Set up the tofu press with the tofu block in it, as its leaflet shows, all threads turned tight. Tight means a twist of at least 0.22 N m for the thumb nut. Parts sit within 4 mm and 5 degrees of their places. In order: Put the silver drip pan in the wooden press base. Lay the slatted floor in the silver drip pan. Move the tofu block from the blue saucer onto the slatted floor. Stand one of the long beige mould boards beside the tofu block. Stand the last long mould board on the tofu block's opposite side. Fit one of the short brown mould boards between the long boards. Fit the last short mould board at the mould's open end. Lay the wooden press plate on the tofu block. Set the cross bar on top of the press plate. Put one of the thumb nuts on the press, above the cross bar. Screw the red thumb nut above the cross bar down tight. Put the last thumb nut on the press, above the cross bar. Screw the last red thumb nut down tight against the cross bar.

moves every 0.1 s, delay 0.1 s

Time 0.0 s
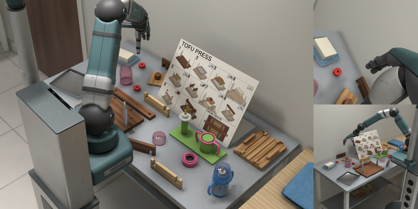C540 R487780683499600500524500597096t515488623i521606624m504606625e466683579

hold
Rt500499499i500502499
Rt500492497i500509496m500505498
Rt499485492i500517491m500513493
Rt500480487i500522485m500518487
Rt500483487i500515488m500518486
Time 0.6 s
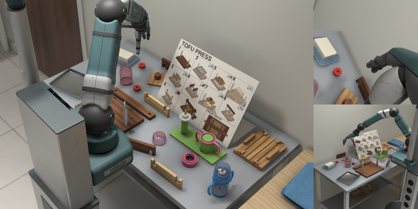C540 R487780683499600500524500597096t515478619i521615620m504615621e466683579

Rt499490490i500510489m500513489
Rt500496495
hold
Rt501499499
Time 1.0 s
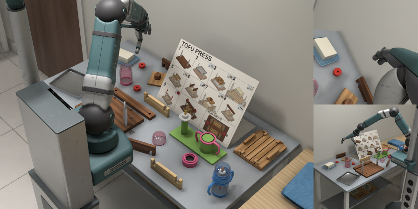C540 R487780683499600500524500597096t515464607i521629607m504630608e466683579

R500497500
R500490500e500491500
R500482500e500482500
R500476500e500477499
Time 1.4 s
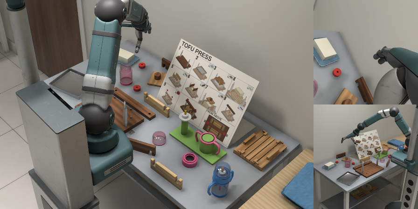C540 R487777683499600500524500597096t515464606i521630607m504631608e466679579

R500476499e500478499
R500477500e500478499
R500479500e500479500
R500484500e501481502
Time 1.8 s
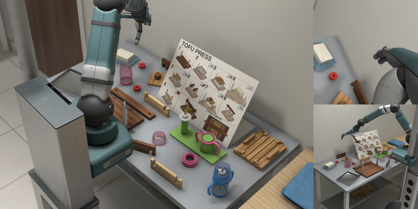C540 R487767683499600500524500597096t515464606i521630607m504631608e466670579

R500492499e501487502
hold
hold
hold
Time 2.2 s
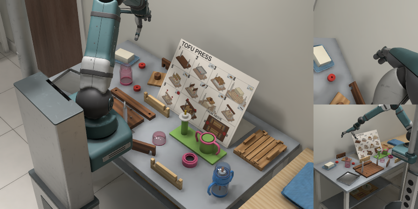C540 R487764683499600500524500597096t515464606i521630607m504631608e466667579

hold
R513499495500503500500t500503503i500497504m500496504
R528498490500505500500t500510509i500488510m500488510
R540497485500508500500t500512509i500488510m500488510
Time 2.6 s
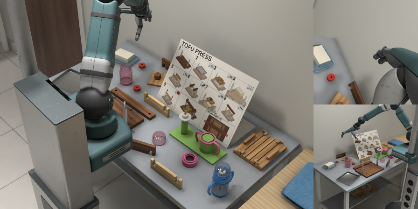C540 R491764681499600500527500596096t515465608i521628609m504629610e468666578

R546497482500509500500t500510508i500486510m500487509
R549498480500510500500t500507504i500487508m500487508
R550498480500510500500t500505503i500487508m500487507
R550497481500509500500t500504502i500487505m500488504
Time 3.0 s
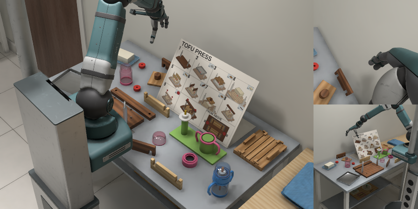C540 R510763674499600501540500592096t515477617i521611621m504612622e474666575

R549497481500509499500t500504503i500487503m500488502
R540498484500507500500t500507504i500488501m500488501
R528498489500505500500t500508504i500494499m500487500
R515499494t500514504i500496498m500488500
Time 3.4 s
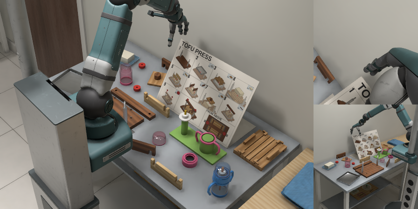C540 R528762668499600501551500586096t515484621i521593627m504597626e479666573

R506500497t500513503i500493499m500488500
R502500499500500500500t500510501i500489500m500488500
Rt500512500i500488500m500488500
Rt500510500i500489500m500488500
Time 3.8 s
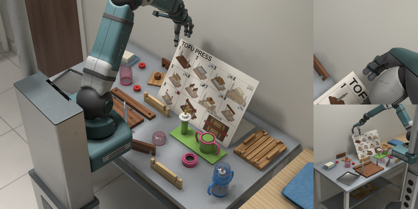C540 R530761667499600501552500586069t515498625i521584626m504581625e480666573

Rt500510500i500488500m500488500 B497500503
Rt500510500i500488500m500488500 B489500510
Rt500510500i500488500m500494500 B478500520
R497498498t500511500i500494500m500495500 B467499531
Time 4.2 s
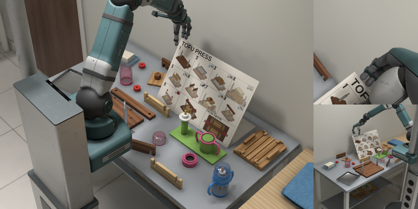C540 R526762667499600500550500586042t515511625i521569626m504566626e475666571

Rt500511500i500496500 B458498540
R499499499t500512500 B450498547
Rt500502499i500498499 B443497551
R499499499t501510498i500493498m500496499 B438497557
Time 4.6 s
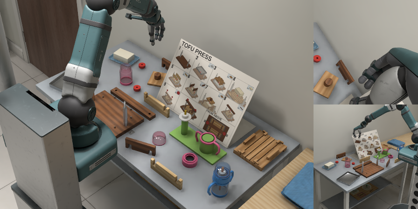C540 R493762662499600500539500592024t515524625i521564626m504563626e453666560

Rt500506500i501500500m500500499 B435496560
Rt501512498i500495499m500497499 B433496561
Rt501520494i499489496m500495498 B434496560
Rt499499501i500503501m500502501 B436496558
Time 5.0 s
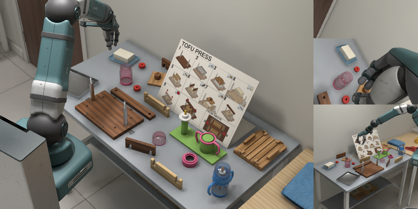C540 R445761648499600500521500598012t516534623i521559624m504561624e425666540

Rt499493502 B440497554
B446497548
B454498542
R501501501 B463498534
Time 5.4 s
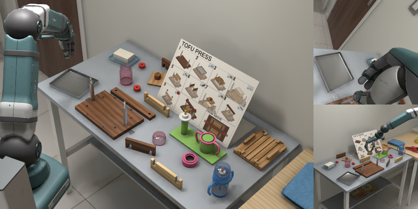C540 R407761628499600500505500600017t515531624i521563626m504563625e406666520

B473499524
R501501502 B483499514
R502501502 B494499506
B508499506
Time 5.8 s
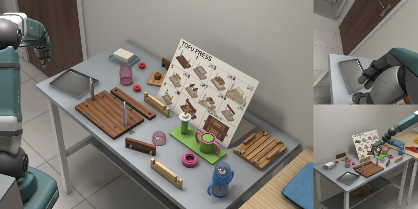C540 R393761618499600500499500600018t515530624i521563626m504563626e400666513

B522500513
B535500523
B545501530
B554502534
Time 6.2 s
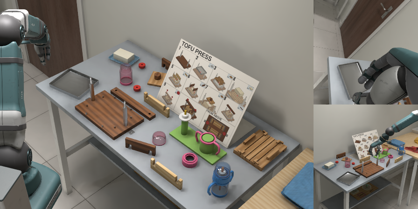C540 R391761629499600500496500600018t515530624i521563626m504563626e401666526

R500500501 B560502536
B563502535
B561502535
B557502533
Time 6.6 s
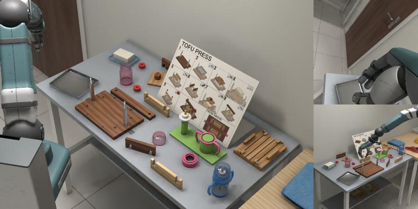C540 R379762653499600500485500599018t515530624i521563626m504563626e400666551

B550502528
B539501522
B527501514
B513501507
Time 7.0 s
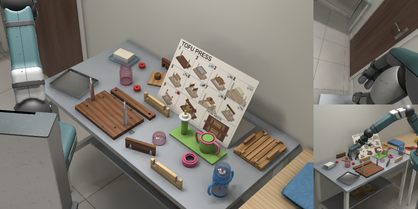C540 R369762670499600499478500598018t515530624i521563626m504563626e397666568

hold
R501499498
hold
hold
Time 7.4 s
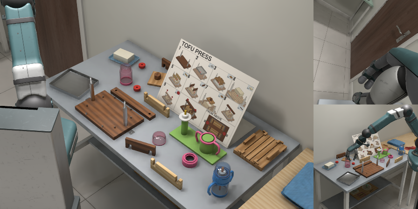C540 R367761671499600500477500597018t515530624i521563626m504563626e397666569

hold
hold
R509510504498504501500
R519522509496508503500
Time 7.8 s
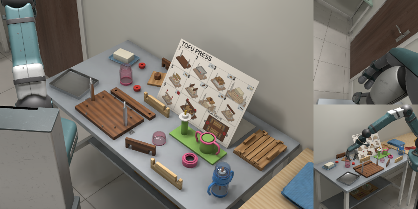C540 R368762671499600500478500597018t515530624i521563626m504563626e398667570

R526532514494512504500
R531536516493514504500
R533538516493515504500
R535539516493515504500
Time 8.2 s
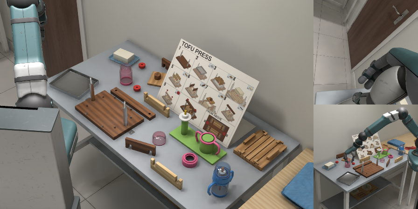C540 R379776677493599491496509600018t515530624i521563626m504563626e400676581

R535539516493515504500
R535539516494516504500
R534539516494516504500
R534539516494515504500
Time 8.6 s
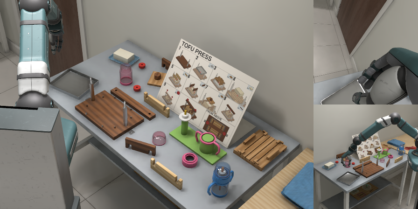C540 R393793684483597483518520596018t515530624i521563626m504563626e406689592

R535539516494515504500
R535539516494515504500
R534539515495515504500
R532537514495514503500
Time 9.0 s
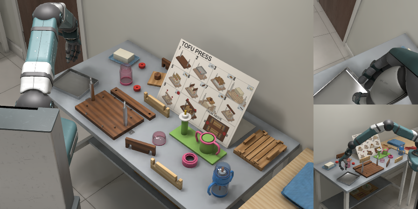C540 R407810691473594478538531587018t515530624i521563626m504563626e412707601

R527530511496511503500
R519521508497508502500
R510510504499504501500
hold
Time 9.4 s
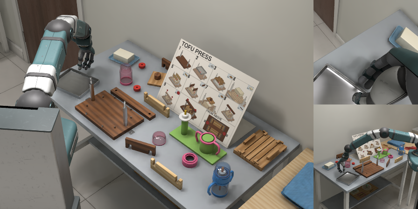C540 R417821695466591477549538578018t515530624i521563626m504563626e417721605

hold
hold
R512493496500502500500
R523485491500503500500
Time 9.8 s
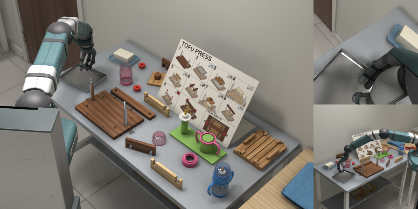C540 R417821695466591477549538578018t515530624i521563626m504563626e418720604

R533478487500504500500
R538476485500505500500
R541475485500505499500
R540476485499505499500
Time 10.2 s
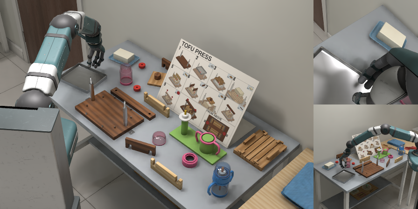C540 R432812690465592480555537575018t515530624i521563626m504563626e425708600

R532481487499504500500
R523487491499503500500
R512493496
hold
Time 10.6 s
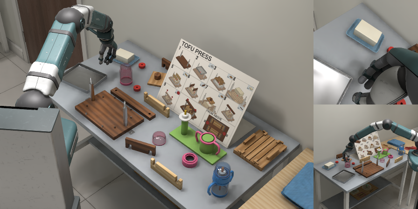C540 R444805685464592482559537571018t515530624i521563626m504563626e429703597

hold
hold
B504500504
B517500514
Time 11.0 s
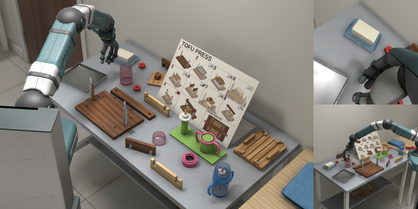C540 R443804686465592481559538572018t515530624i521563626m504563626e429703598

B532501524
R499502503 B541500524
B539500520
R502499499 B527499513
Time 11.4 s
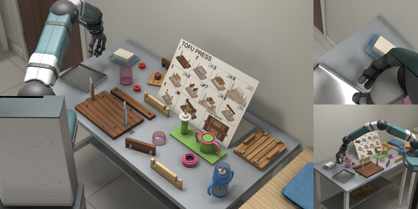C540 R426805704467591477552538577018t515530624i521563626m504563626e420703615

hold
hold
hold
hold
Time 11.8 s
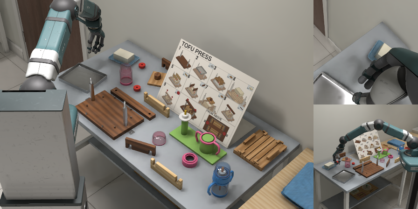C540 R427804706466592478552538577018t515530624i521563626m504563626e420703617

hold
R500500500
hold
hold
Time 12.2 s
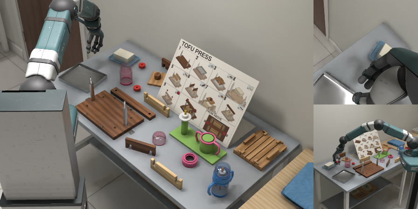C540 R426804706467592478551538577018t515530624i521563626m504563626e420703617

hold
hold
R501514500 B500500500
R501528501
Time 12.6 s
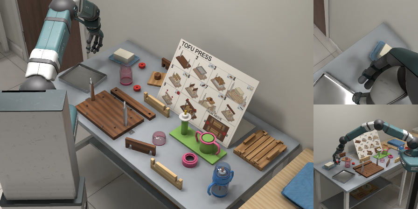C540 R426806706467592478551538577018t515530624i521563626m504563626e420704618

R501537501
R501538500
R501537499
R500534500t500505500i500494500m500494500
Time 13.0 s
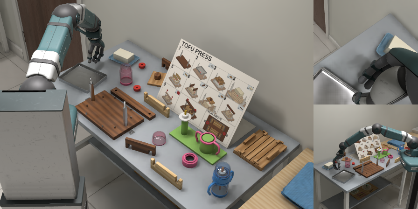C540 R426824706467591477551538577018t515530624i521563626m504563626e420715621

R500526500
R500518500i500493499m500494499
R500509500t500504500i500493499m500494499
Rt500504500i500494500m500495500
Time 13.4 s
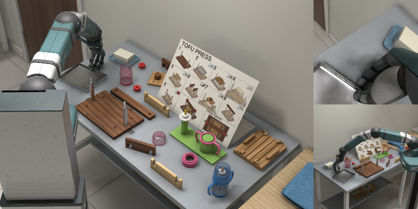C540 R426831707467592477551538577006t515535624i521556625m504556625e421722622

Rt500504500i500495500m500496500
Rt500501500i500498500m500501500
Rt501513495i499493496m500497497
Rt503525489i498485492m501492496
Rt504533483i498479489m501489495
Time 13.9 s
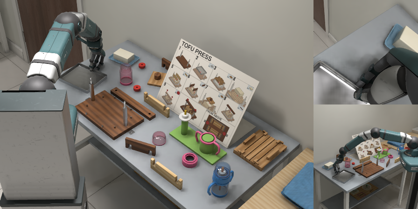C540 R426831707467592478551538577000t515538624i521552625m504554624e421722622

Rt504531484
hold
hold
R500486498
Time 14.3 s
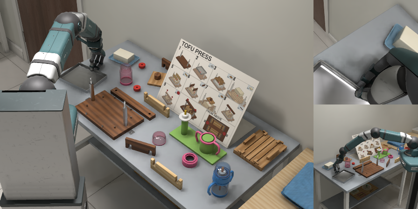C540 R426831707467592478551537577000t515539624i520551625m505553625e421722622

R500471495
R501459488500499500500
R502454480
R503451475499499499500
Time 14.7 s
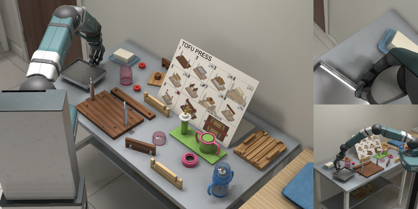C540 R427816702467592478551536578000t515539624i520551625m505553625e421705618

R503451474498498499500
R502452474
R502453472
R504460465499499499500
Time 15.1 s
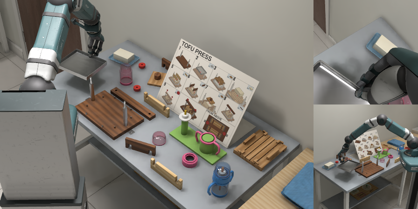C540 R428798692469592477550536579000t515539624i520551625m505553625e420685607

R505470458498498499500
R505484452498498499500m500489494
R506495448498498499500
R507500447498498499500
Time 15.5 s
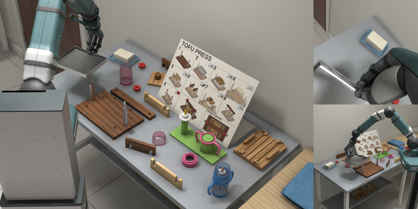C540 R431787673471593476549536579000t515539624i521551625m506553625e420670593

R506500449498499499500
R505500458
R504501470
R502501485499500500500
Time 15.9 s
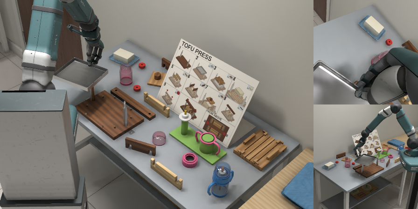C540 R433788653473593475549536580000t515539624i521551625m506553625e420663583

R501500496
hold
hold
R500499500499499500500 B500500499
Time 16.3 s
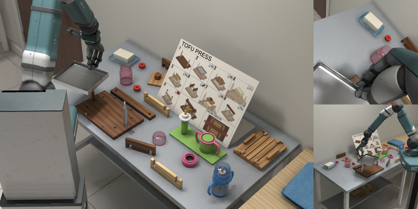C540 R434788651473593475549536580000t515539624i521551625m506553625e421663583

B500500490
B500500473
R501500500499501501500 B500500454
B500500442
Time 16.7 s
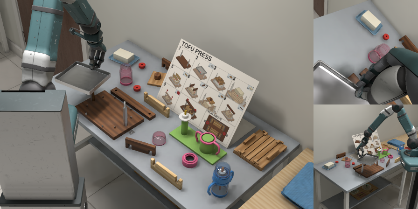C540 R440788649472593476553536577000t515539624i521551625m506553625e425663582

Rt505531484i499481490m499488493 B500500439
B500500442
B500500452
B500500468
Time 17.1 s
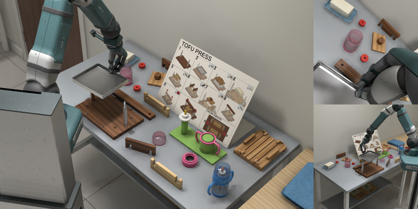C540 R462788642468593481566537566000t515539624i520551625m507553624e435663578

B500500486
R499499500
hold
hold
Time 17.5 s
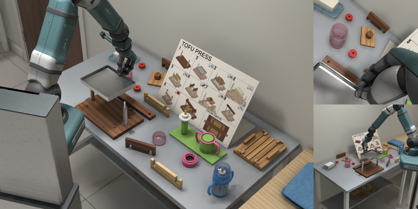C540 R467788639467593482568537563000t515539624i520551624m507553624e436663577

hold
R498511500
R497523500500501501500
R497530501500502501500
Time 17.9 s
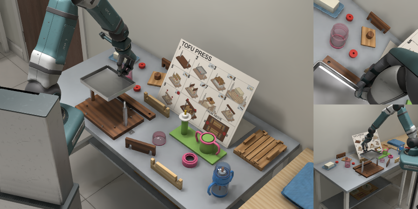C540 R466791639467593482568537563000t515539624i520551624m507553624e437665580

R498533500
R499534499
R500533500t506531484m498487493
R500530500
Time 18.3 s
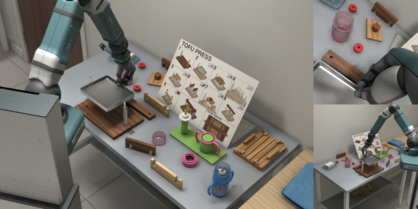C540 R466806639466592483569537562000t515539624i520551624m507553624e442673589

R500526500
R500520500
R500514500
R500507500
